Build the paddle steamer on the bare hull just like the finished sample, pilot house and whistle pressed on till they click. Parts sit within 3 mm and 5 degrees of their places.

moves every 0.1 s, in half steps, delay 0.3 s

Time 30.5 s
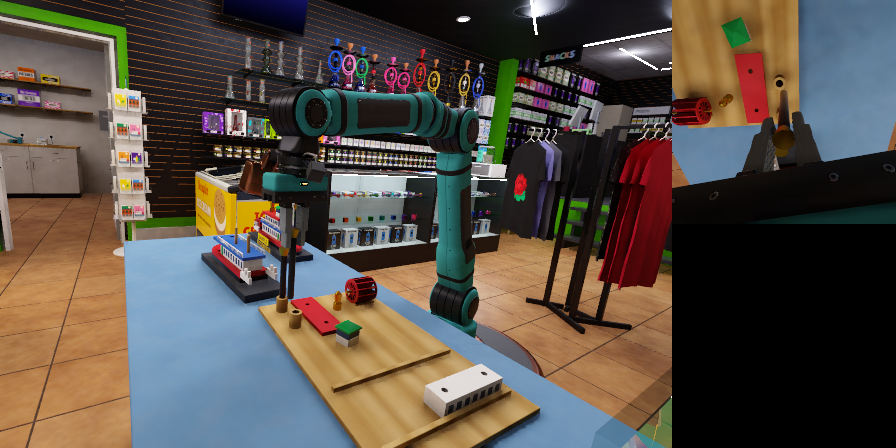C512 R481540403500600500425500434019

R368472555500494500500
R372474562501494502500
R377474571501494502500
R387476583501492502500
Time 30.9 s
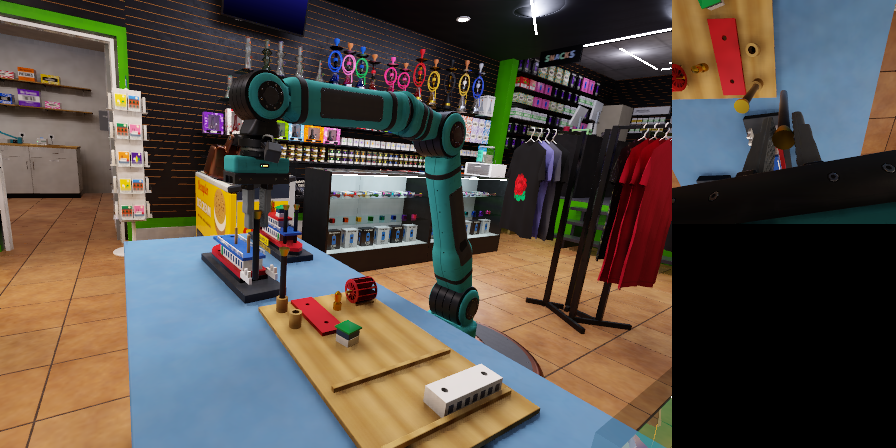C512 R464535409500600500427500432019

R397478597500492500500
R411482609500492500500
R425484620501492502500
R439486628501492502500
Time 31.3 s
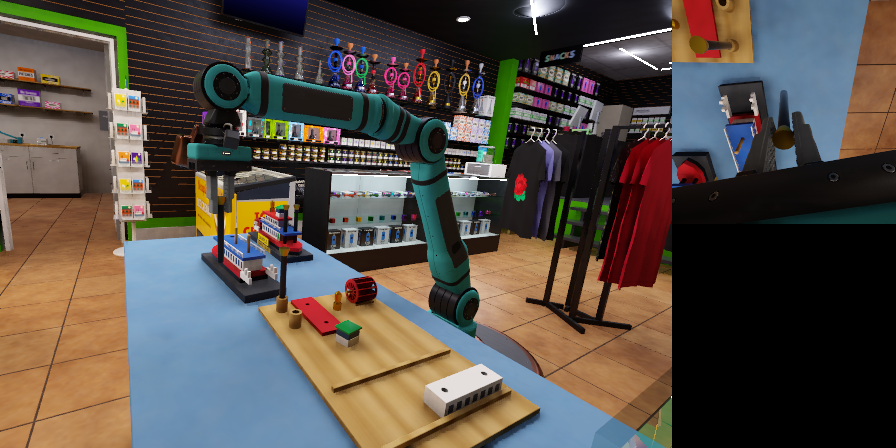C512 R443532419500600500429500429019

R454486636501492502500
R468490641501494502500
R477494642501494502500
R487500641501494502500
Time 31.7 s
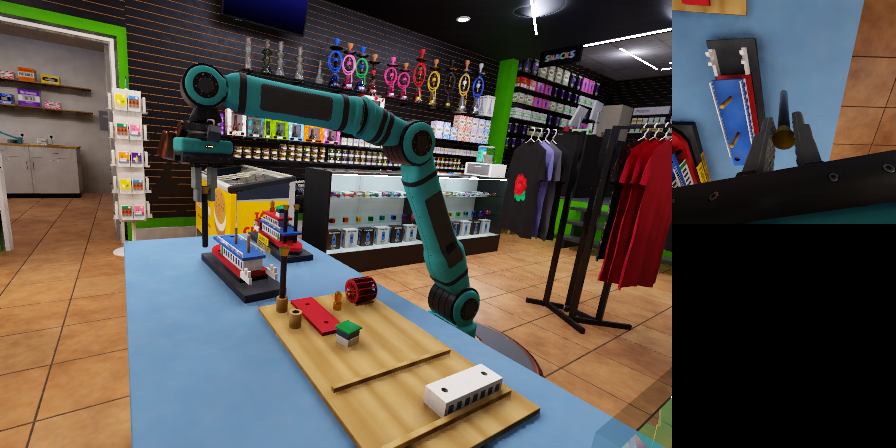C512 R429529440500600500433500426019

R492504638502494499500
R496508628502494499500
R495514612502494499500
R495522589
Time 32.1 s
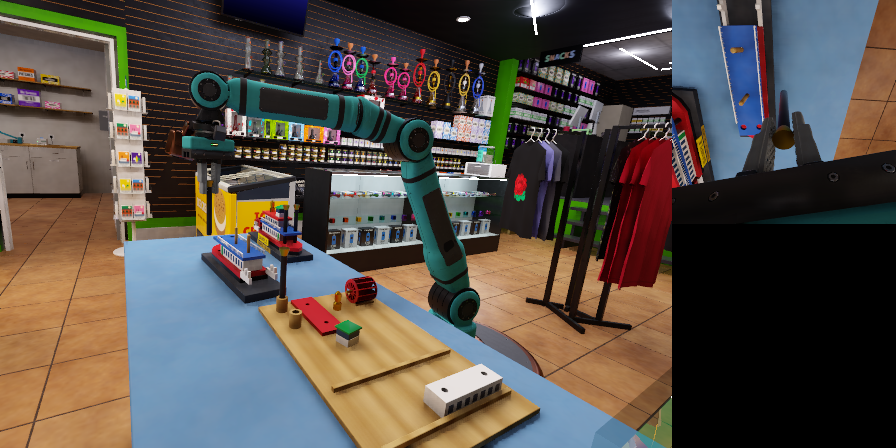C512 R425529460500600500435499424019

R496528564
R497528540501498502500
R497518520
hold
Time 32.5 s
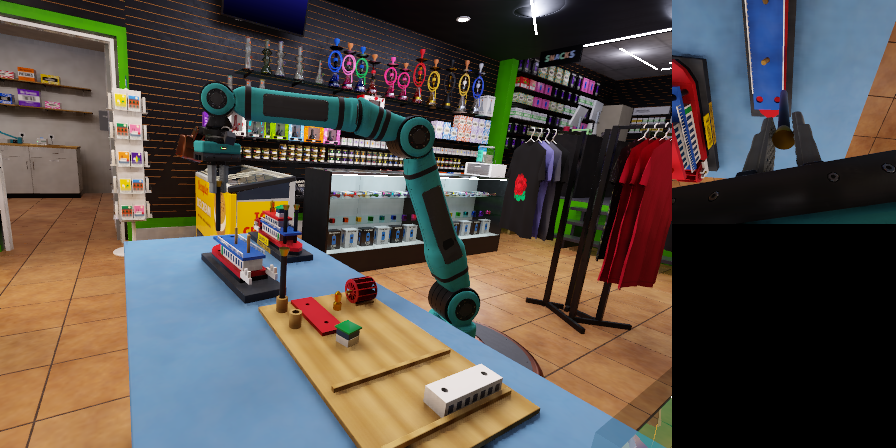C512 R424531478500600500438500422019

hold
hold
hold
hold
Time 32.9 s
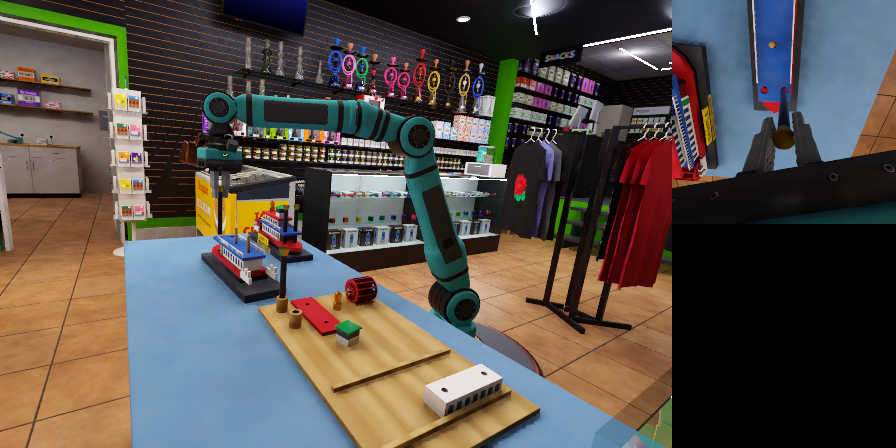C512 R423535483499600500438500421019

R504496499
hold
R506496498
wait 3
R503504497
R503512497
R503520497
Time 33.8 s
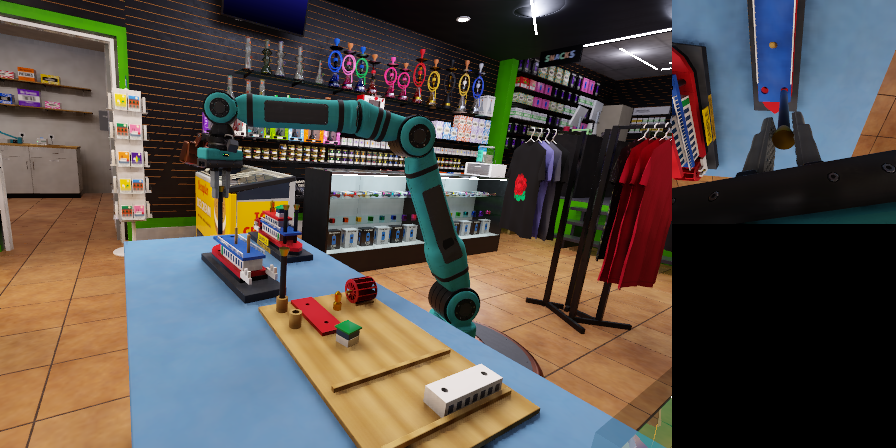C512 R423535483499600500438500421019

R504522499
R504518499
hold
hold
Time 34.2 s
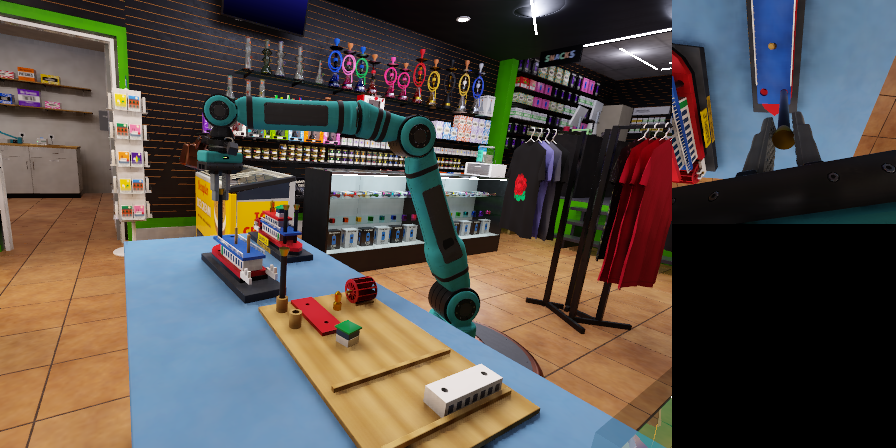C512 R423537483499600500438500421019

hold
R502496499
hold
R502508499
R502532501
R502546501
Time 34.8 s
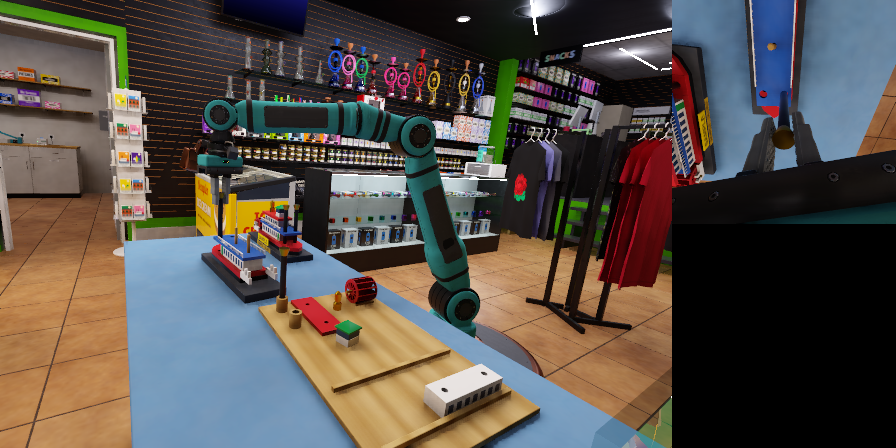C512 R423539483499600500438500421019

R502546501
R504536501
R504528501
R504522501
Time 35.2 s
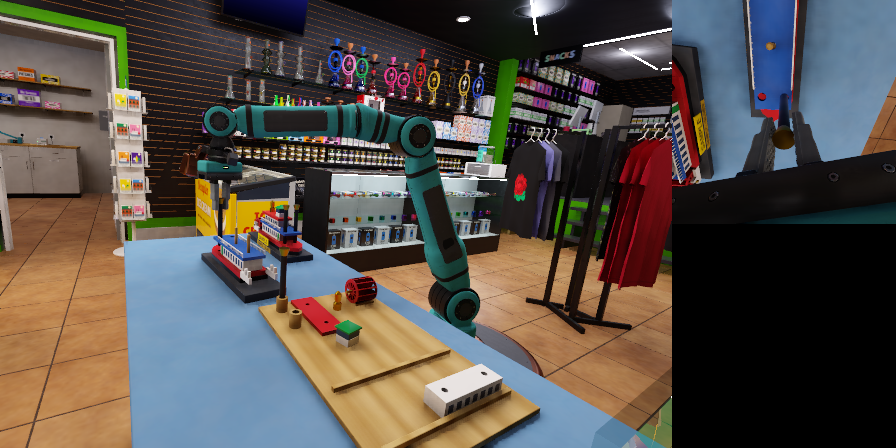C512 R423544483500600500438500421019

R502512499
hold
hold
hold
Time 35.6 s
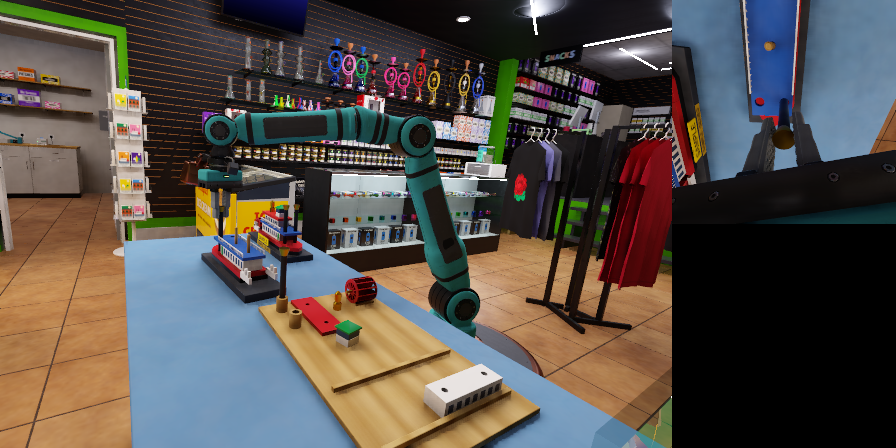C512 R424549483499600500438500421019

R502498499500500500517
hold
hold
hold
R504492499
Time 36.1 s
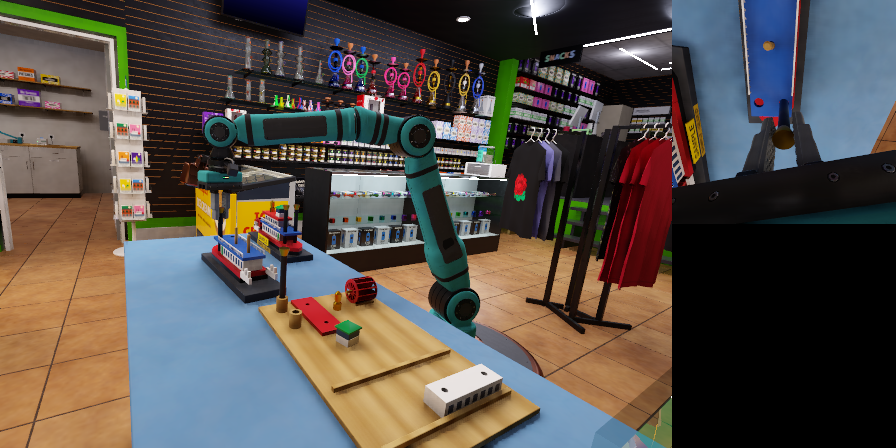C512 R423550483499600500438500421023

R504476499
R504454499
R505438496
R512432490
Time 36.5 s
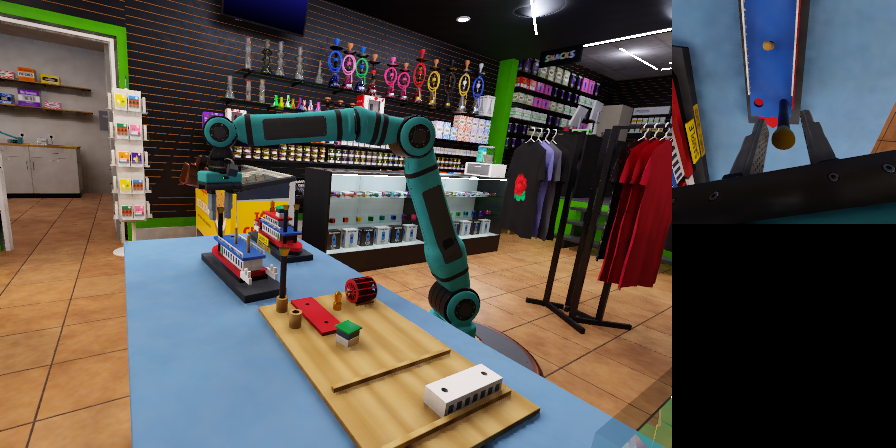C512 R423550483500600500438500421036

R530438466
R552446441
R573458414
R585466400
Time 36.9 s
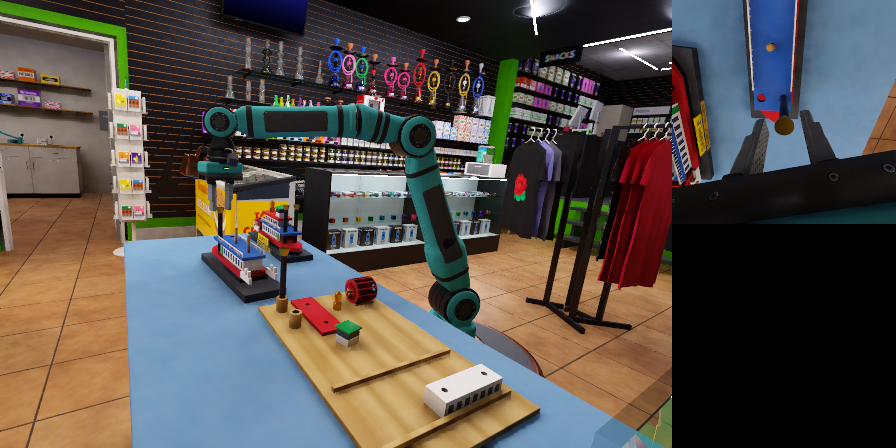C512 R424542483499600500438500421036

R591476392
R593482390
R594488387
R596492387
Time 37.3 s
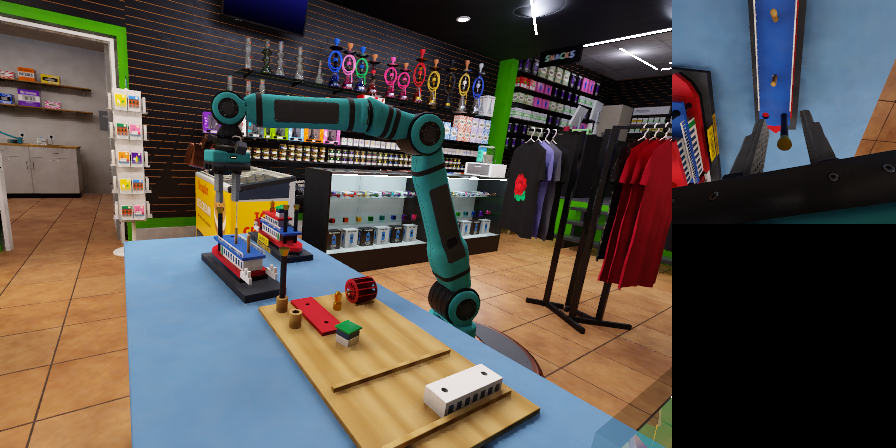C512 R433535471499600500438500421036

R596496387
R597500388
R595504389
R595510389
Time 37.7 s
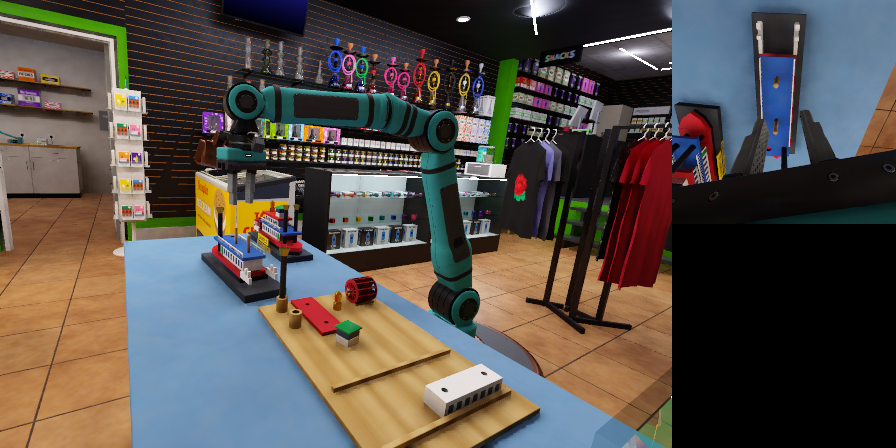C512 R447533454499600501438500421036

R591516390
R588522395
R579528406
R567534422
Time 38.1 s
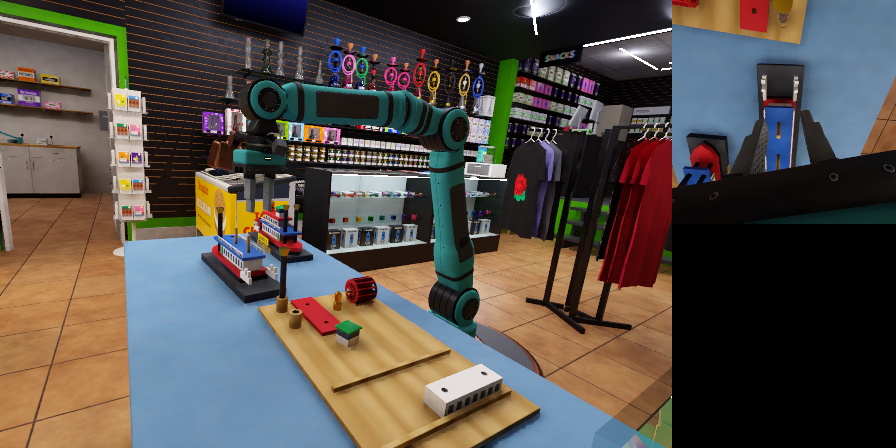C512 R462534436499600501438500421036

R548538444
R533540463
R517528480
hold
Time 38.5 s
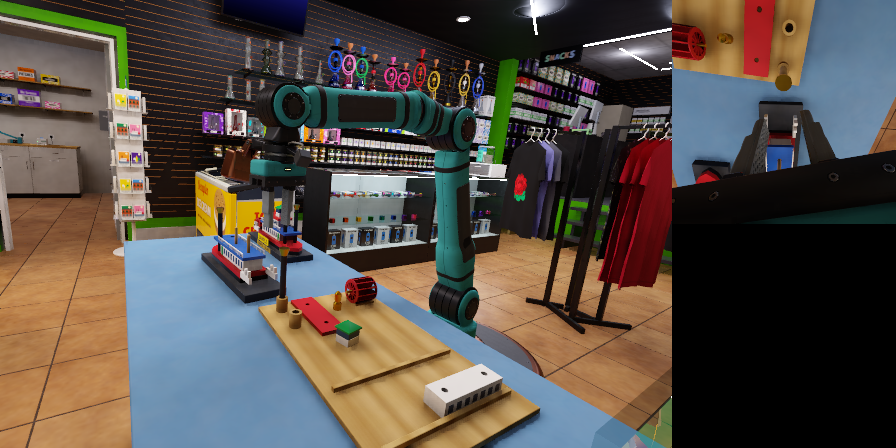C512 R475538420499600501438500421036

R503504497499500498500
hold
R502498501
hold
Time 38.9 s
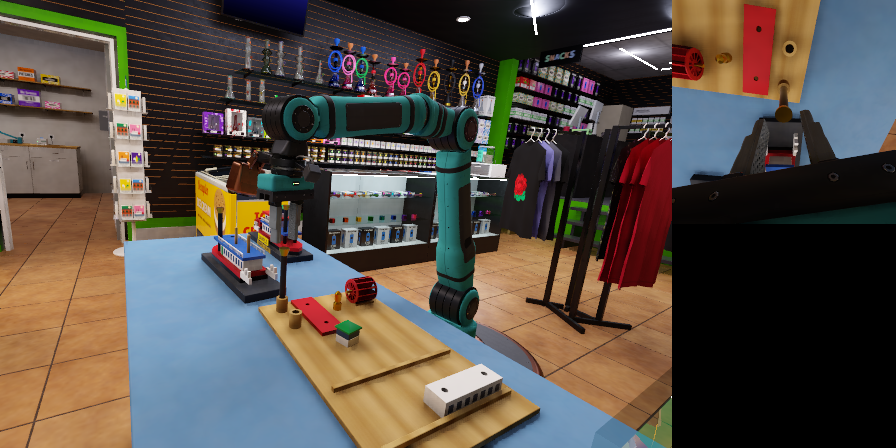C512 R479544415499600500438500421036

hold
hold
R501498504
hold
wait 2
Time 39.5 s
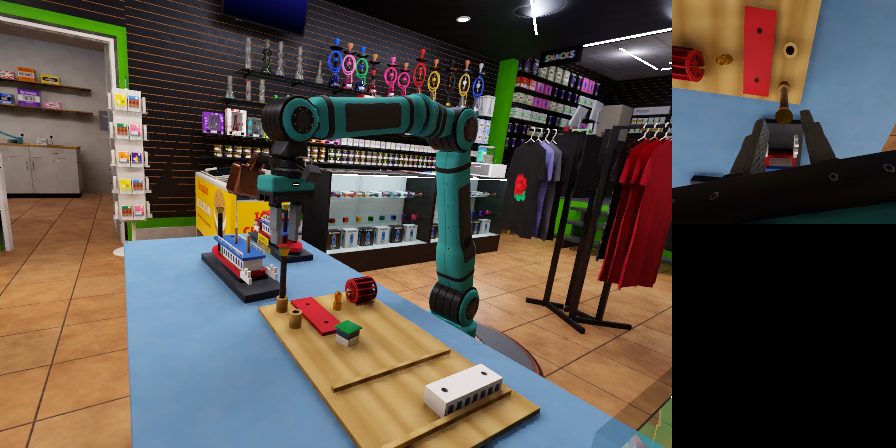C512 R479544415500600500438500421036

hold
R501504502498494501500
R502512499498488501500
R502532499500484500500
R502550499500484500500
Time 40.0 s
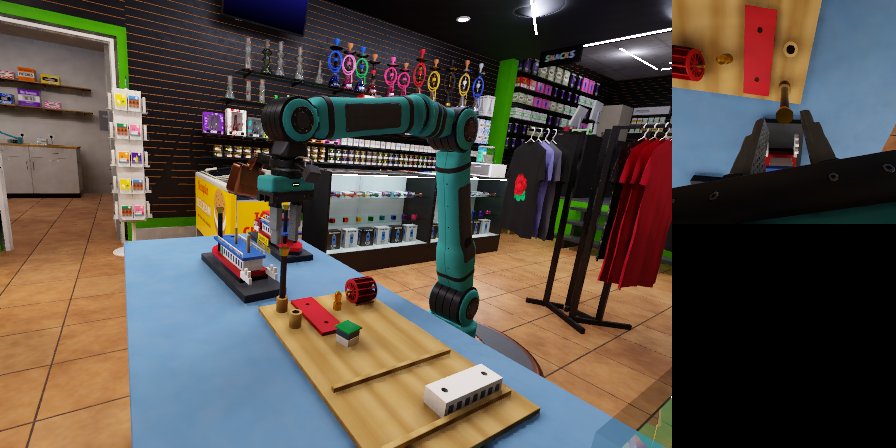C512 R479544416500600500439500421036

R502558499
R502552501
R502534501
hold
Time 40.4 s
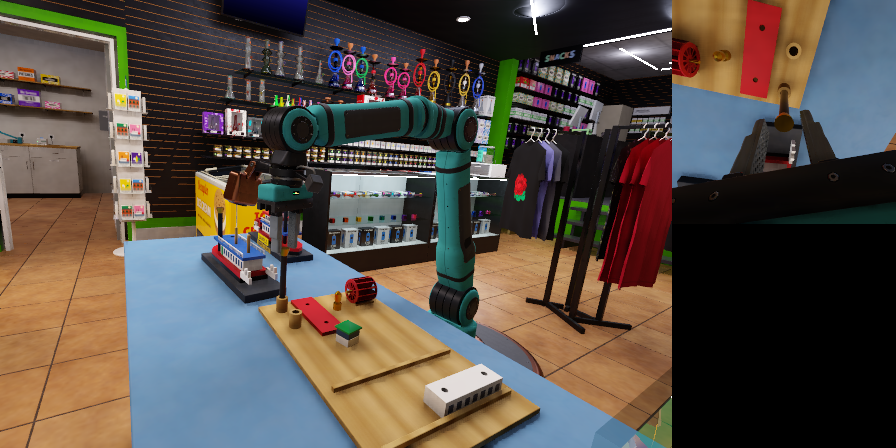C512 R479551415500600500446500416036

R501504502
hold
hold
R501498502500500500473
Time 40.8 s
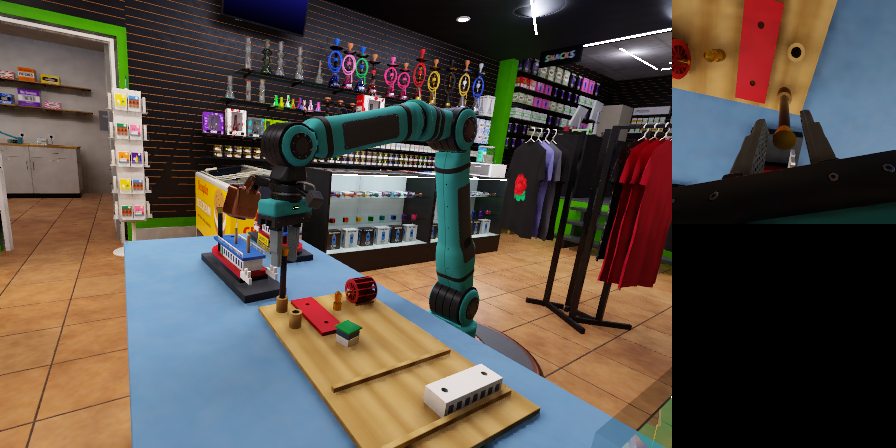C512 R479556415500600500446500416036

hold
hold
hold
R502484501
R502462501
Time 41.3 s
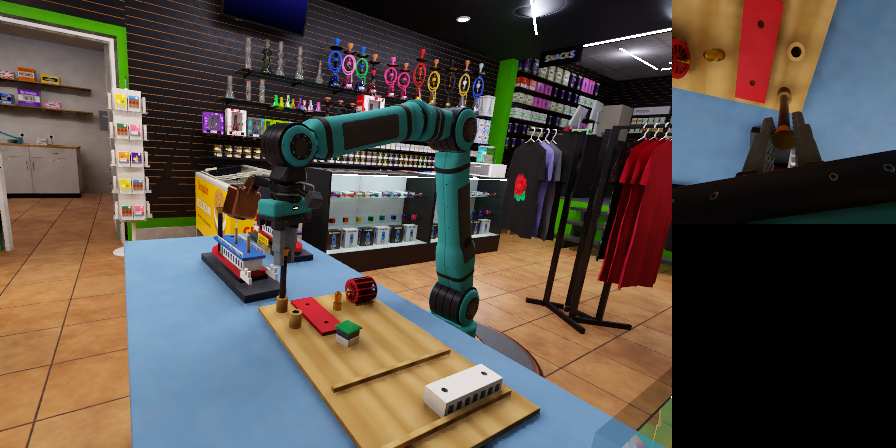C512 R479556415500600500446500416020

R501440502
R499424504
R495422524500496500500
R487426556500492500500
R481436593500488500500
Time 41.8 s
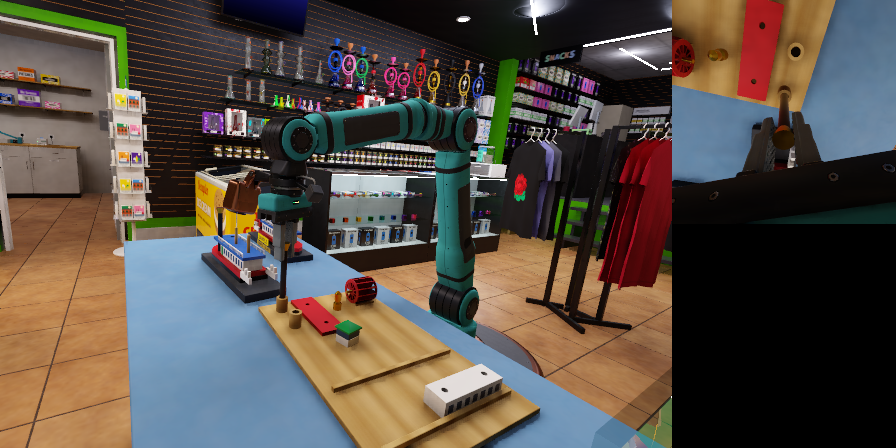C512 R479551415500600500446500416019

R477444621500484500500
R473452637500482500500
R467458643501480502500
R457464644501480502500
